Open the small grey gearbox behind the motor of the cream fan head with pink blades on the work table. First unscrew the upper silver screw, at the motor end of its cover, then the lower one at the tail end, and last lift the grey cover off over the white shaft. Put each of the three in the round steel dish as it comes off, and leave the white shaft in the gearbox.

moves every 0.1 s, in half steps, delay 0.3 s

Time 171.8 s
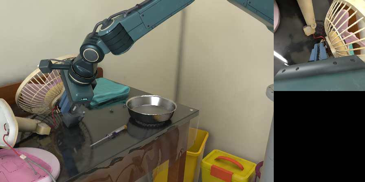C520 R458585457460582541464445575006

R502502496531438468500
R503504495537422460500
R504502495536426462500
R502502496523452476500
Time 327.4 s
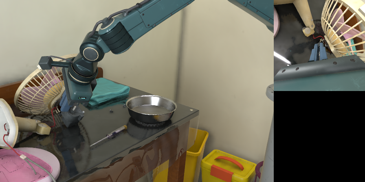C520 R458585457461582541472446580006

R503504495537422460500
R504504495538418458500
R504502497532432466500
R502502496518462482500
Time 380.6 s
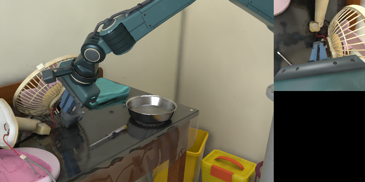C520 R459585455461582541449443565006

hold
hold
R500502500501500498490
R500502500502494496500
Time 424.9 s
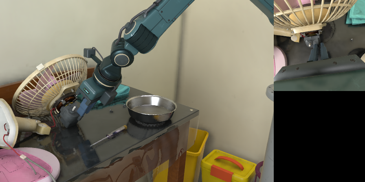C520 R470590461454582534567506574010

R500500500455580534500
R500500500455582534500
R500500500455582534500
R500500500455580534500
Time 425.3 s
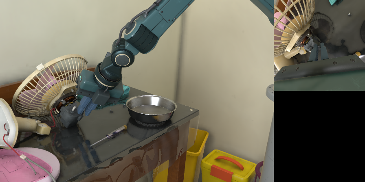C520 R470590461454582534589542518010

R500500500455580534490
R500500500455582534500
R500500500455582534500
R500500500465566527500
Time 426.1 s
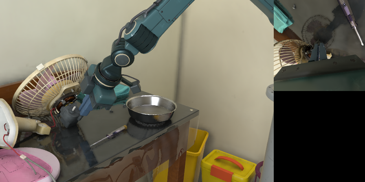C520 R470589461454582534521548415005

R500500500545420466500
R500500500545418466500
R500500500545420466500
R500500500545420466500
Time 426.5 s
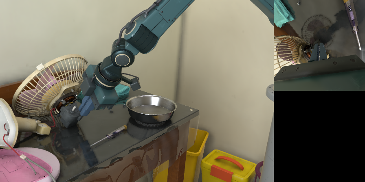C520 R470589461454582534554556437005

R500500500545420466500
R500500500545418466500
R500500500545418466500
R500500500545418466500
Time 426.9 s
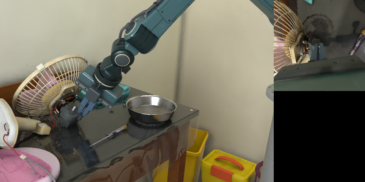C520 R470589461454582534587549498005

R500500500546420465500
R500502500546420465500
R500500500545420466500
R500500500545418466500
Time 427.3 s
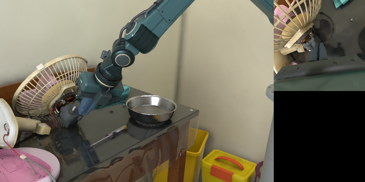C520 R470589461454582534577518561005

R500500500545418466500
R500500500545420466500
R500502500546418465500
R500502500546418465500
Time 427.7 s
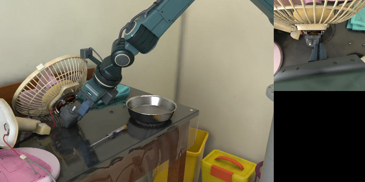C520 R470589461454582534531478593005

R500500500545418466500
R500500500545418466500
R500500500545418466500
R500500500545418466500
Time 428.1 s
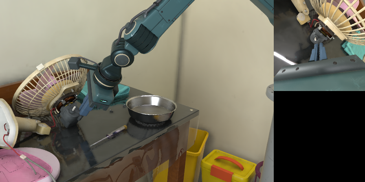C520 R470589461454582535469449580005

R500500500546418465500
R500500500546418465500
R500500500545420466500
R500500500545420466500
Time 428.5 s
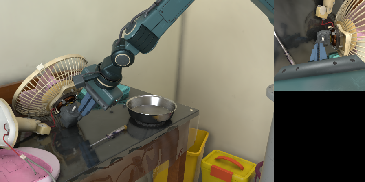C520 R470589461454582534418446520005

R500500500545418466500
R500500500545418466500
R500500500545418466500
R500500500545418466500
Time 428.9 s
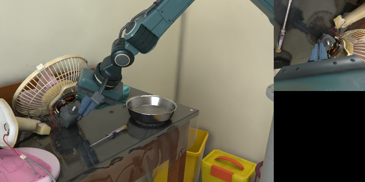C520 R470589461454582535413467463005

R500500500545418466500
R500500500544422468500
R500500500528448478500
R500500500511478490500
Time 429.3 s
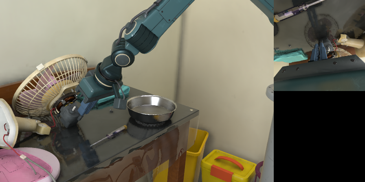C520 R470589461454582534454511412005

hold
hold
R500500500500500500510
R500500500500500500505
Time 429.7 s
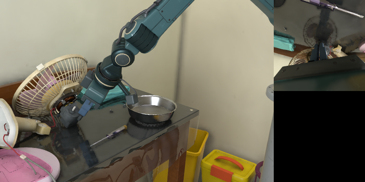C520 R470589461454582534477526406005

hold
hold
hold
hold
R500500500499504502500
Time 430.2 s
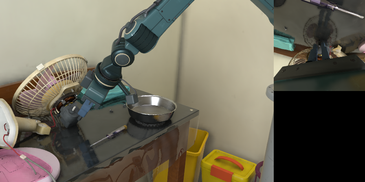C520 R470589461454582534477526406015

R500500500485530513500
R500502500468560525500
R500500500457576533500
R500500500455580534500
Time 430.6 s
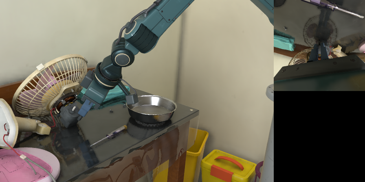C520 R470589461454582534474524407010

R500500500455582534500
R500500500455582534500
R500500500454582535500
R500500500455580534500
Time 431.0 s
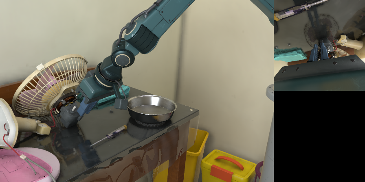C520 R470589461454582534427488432010

R500500500455580534500
R500500500455582534500
R500500500455580534500
R500500500455582534500
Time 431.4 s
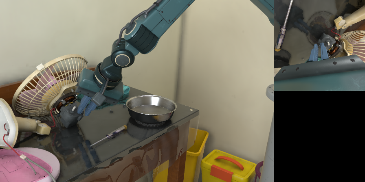C520 R470590461454582534412454492010

R500500500455580534500
R500500500454582535500
R500500500455582534500
R500500500455582534500
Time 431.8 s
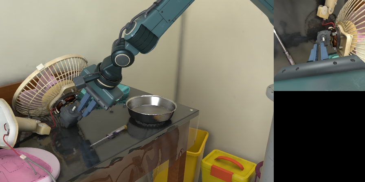C520 R470589461454582534439443555010

R500500500455580534500
R500500500454582535500
R500500500455582534500
R500500500455580534500
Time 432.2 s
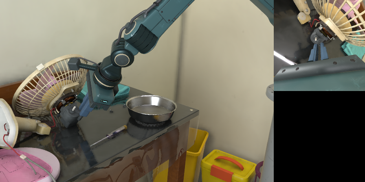C520 R470590461454582534497460591010

R500500500455580534500
R500500500455580534500
R500500500455582534500
R500500500455582534500
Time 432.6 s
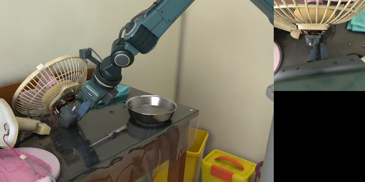C520 R470589461454582534555496583010

R500500500455582534500
R500500500454582535500
R500500500454580535500
R500500500455580534500
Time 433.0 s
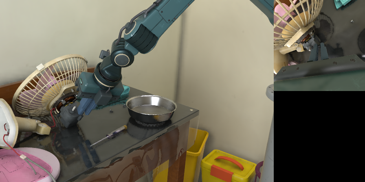C520 R470589461455582534588534534010

R500500500455582534500
R500500500455582534490
R500500500455582534500
R500500500455582534500
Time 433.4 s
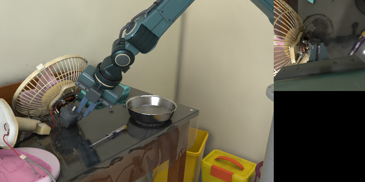C520 R470589461454582534577556469010

R500500500464568529500
R500500500481536515500
R500500500503496499500
R500500500524456483500
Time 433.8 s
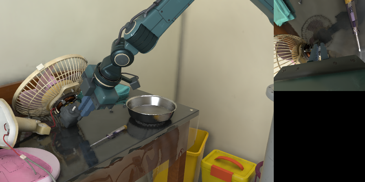C520 R470589461455582534530550419005

R500500500539430470500
R500500500543420465500
R500500500546418465500
R500500500545418466500
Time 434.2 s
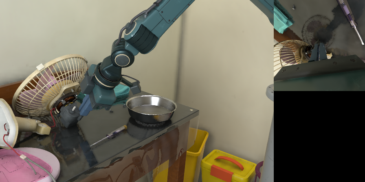C520 R470589461454582534540554426005

R500500500545418466500
R500500500545418466500
R500500500545418466500
R500500500545420466500
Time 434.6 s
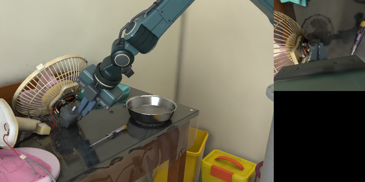C520 R470589461454582534582554482005

R500500500546420465500
R500500500546420465500
R500500500545418466500
R500500500545418466500
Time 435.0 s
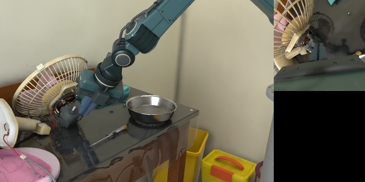C520 R470589461454582534581523554005

R500500500545418466500
R500500500546420465500
R500500500546418465500
R500500500545418466500
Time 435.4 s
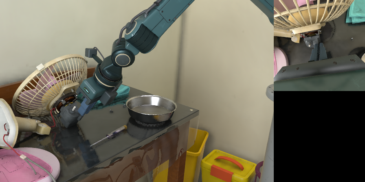C520 R470589461454582534545488589005

R500500500544418468500
R500500500547418467500
R500500500545420466500
R500500500546418465500
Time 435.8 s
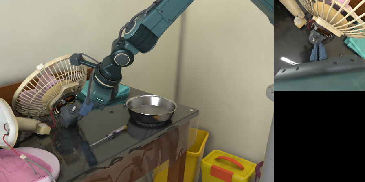C520 R470589461454582534483455588005

R500500500546418465500
R500500500545418466500
R500500500545418466500
R500500500545420466500
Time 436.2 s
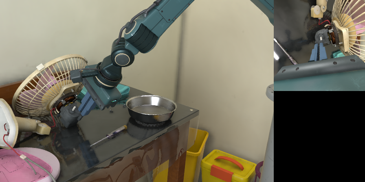C520 R470589461455582534430443544005

R500500500545420466500
R500500500545418466500
R500500500545416466500
R500500500545416466500
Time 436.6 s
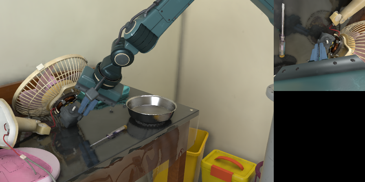C520 R470589461455582534411460479005

R500500500545420466500
R500500500545420466500
R500500500544422468500
R500500500528448478500
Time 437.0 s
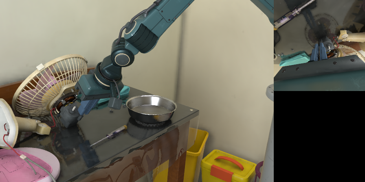C520 R470589461454582534435496424005

hold
R500502500503496499500
hold
hold
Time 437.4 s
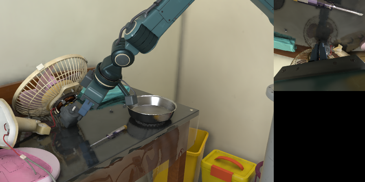C520 R470589461455582534476526406005

R500502500500500500510
R500502500500500500505
hold
hold
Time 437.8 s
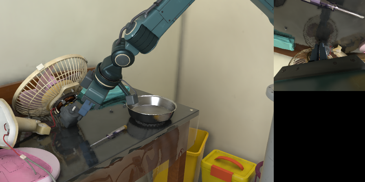C520 R470589461454582535477527406005

hold
hold
R500498500497504501500
R500498500483528512500
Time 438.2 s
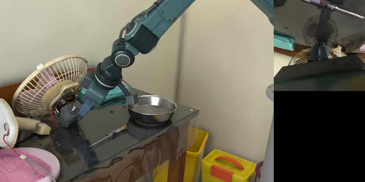C520 R470590461454582535477527406010

R498498499465558525500
R500500500457576533500
R500500500455582534500
R500500500455582534500
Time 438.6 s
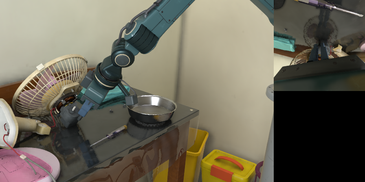C520 R470589461454582534463517409010

R500500500455580534500
R500500500455580534500
R500500500455582534500
R500500500455582534500
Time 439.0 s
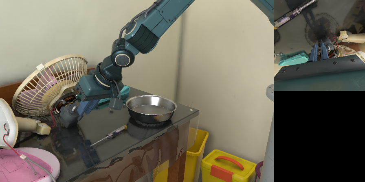C520 R470589461454582534419478445010

R500500500455582534500
R500500500455580534500
R500500500454582535500
R500500500455580534500
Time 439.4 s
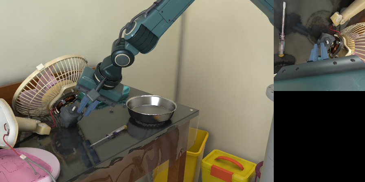C520 R470589461454582534415449508010

R500500500455582534500
R500500500455582534500
R500500500455582534500
R500500500455580534500
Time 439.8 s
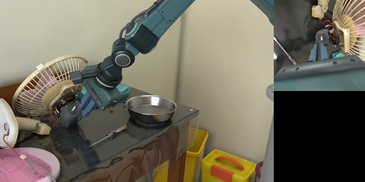C520 R470589461454582534451444567010

R500500500455580534500
R500500500455580534500
R500500500455580534500
R500500500454582535500
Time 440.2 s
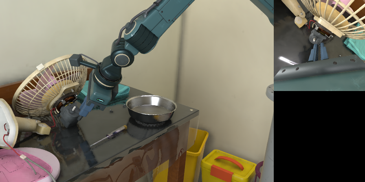C520 R470589461454582534520472594010

R500500500454582535500
R500500500455582534500
R500500500455580534500
R500500500455580534500
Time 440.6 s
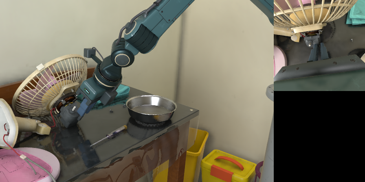C520 R470589461454582534567507574010

R500500500455582534500
R500500500455582534500
R500500500454582535500
R500500500455580534500
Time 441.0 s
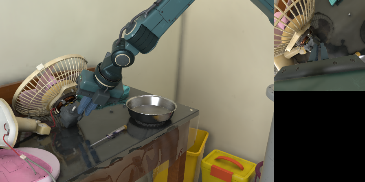C520 R470589461454582534589542519010

R500500500455580534490
R500500500455580534500
R500500500455582534500
R500500500463566526500
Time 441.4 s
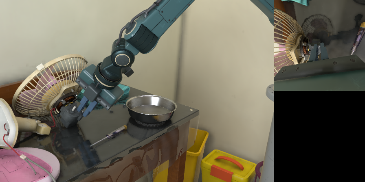C520 R470589461454582534568557454010

R500500500481536515500
R500500500503496499500
R500500500525456481500
R500500500539430470500
